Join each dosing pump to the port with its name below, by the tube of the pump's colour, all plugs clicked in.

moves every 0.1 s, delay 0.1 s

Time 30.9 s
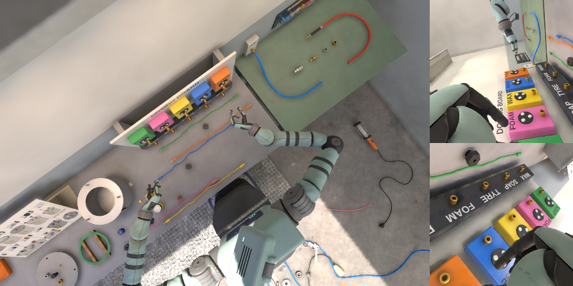C587 R526778305475513596404508474014t513521604i513557605m505537563e631764260 L431766219465550579426537444013t513479604i513443605m505463562e422741100

R505523515477518507500 L506541525499477493500
R505523516478519507500 L506541526499476495500
R504522516479521507500 L506541528498475496500
R503521517481522507500 L506540529497474497500
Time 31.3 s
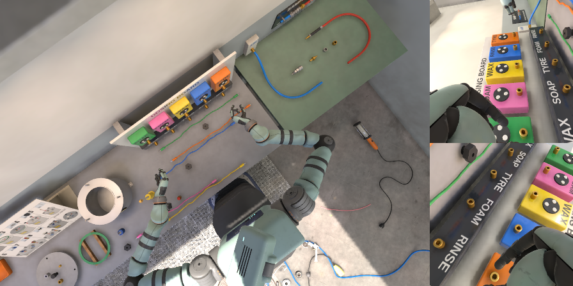C587 R529789312500543590400493503014t513521604i513557605m505537563e625773261 L433783231445555563453542422013t513479604i513443605m505463562e418759118

R503520518482523507500 L506538529497473498500
R503520517483523507500 L506534530495471498500
R502519517484523507500 L504530529493471497500
R502517518486523506500 L502526528492472495500
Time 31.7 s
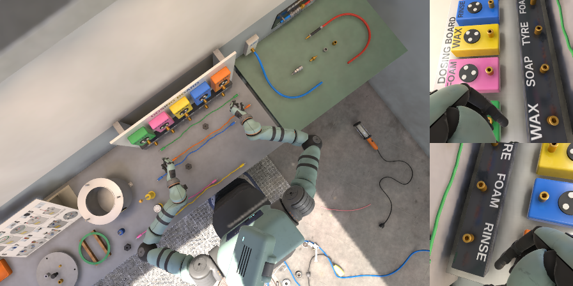C587 R531798319523566571409488540014t513521604i513557605m505537563e614782262 L435798243427561531491536407013t513479604i513443605m505463562e427783143

R500515516487522505500 L500521527490472494500
R499514515489521505500 L498518524488474491500
R498514514491519504500e470502506 L496515521487477489500e534503552
R497516513493515502500 L494516519488482489500
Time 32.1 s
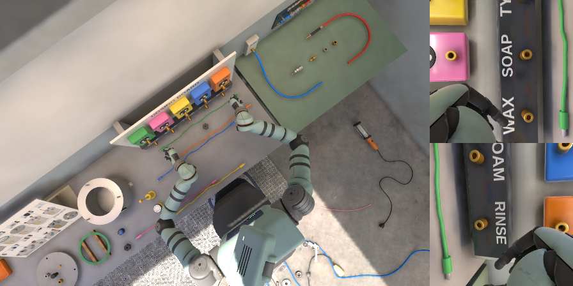C587 R531805325536579549427492568014t513521604i513557605m505537563e601787263 L435805253431572492530519406013t513479604i513443605m505463562e444792166

R494519513495511502500 L492520518491487491500
R493521512497508501500 L491523514494492493500
R493522511499504500500 L491523511497495496500
R494518508 L492519507499498498500
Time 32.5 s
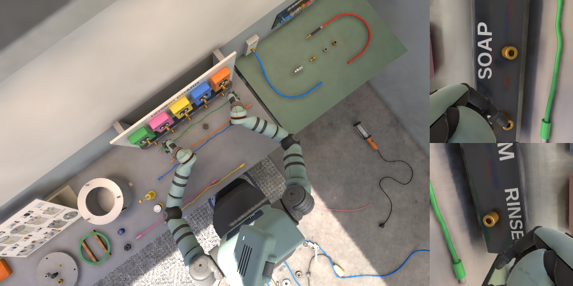C587 R529814331541583539436495577014t513521604i513557605m505537563e592788264 L432814260440576475544505410013t513479604i513443605m505463562e451789177

R496513505 L495514504
R497508502 L497508502
R499503500
L499502499
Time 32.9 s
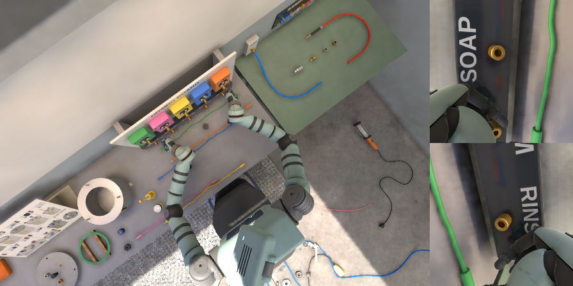C587 R527818333541582539436495577014t513521604i513557605m505537563e591789263 L431818261441577475544505410013t513479604i513443605m505463562e451789178

hold
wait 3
R499501499 L500502499
hold
hold
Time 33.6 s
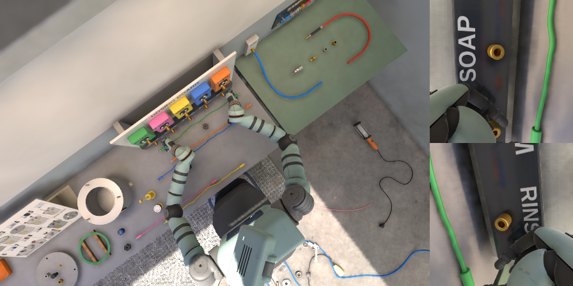C587 R527818332541582539436495577014t513521604i513557605m505537563e591789263 L431818261441577475544505410013t513479604i513443605m505463562e451789178

R501504500500499501500 L496505498500499500500
R503509502500497501500 L493510496
R505514504500494500500 L491514495500498500500
R506517504500494500500 L490517495
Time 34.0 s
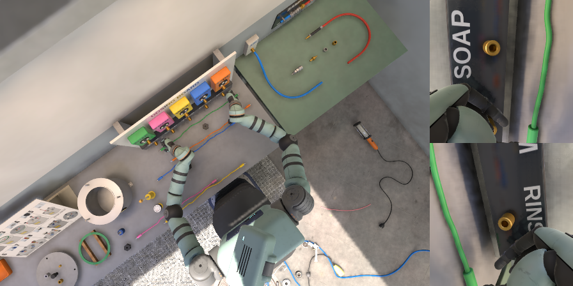C587 R528820333539583541434494575014t513521604i513557605m505537563e593789263 L429821260441577474545505411013t513479604i513443605m505463562e451790177

R504516503500496500500 L492517496501498500500
R502514501 L496515498
R500511499500499501500 L499511499
R500508499 L500508500
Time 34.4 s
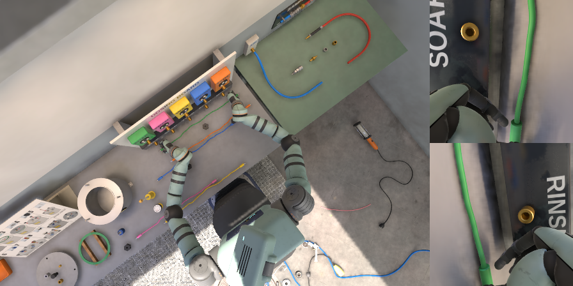C587 R530827334537583542430495571014t513521604i513557605m505537563e594790262 L426827259442577473547505412013t513479604i513443605m505463562e451791176

L500505500
R500503500 Lt502500500
Lt503500501
Rt502502500i500498500 Lt503498501i500502500
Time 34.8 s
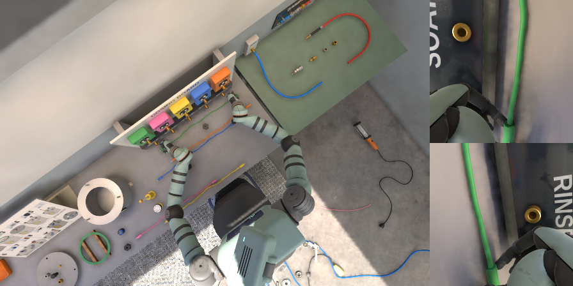C587 R530828334536583543430494571013t511522604i513557605m505537563e594790262 L427828259442577474547505412013t510479604i513443605m505463562e452791177

Rt502504500i500496500 L498503500500500500500t503496500i500504500
Ri500496500 Lt503494500i500504500
Rt501504500i500496500 Li500505500
Rt501504500i500495500 Lt503495500i501505500
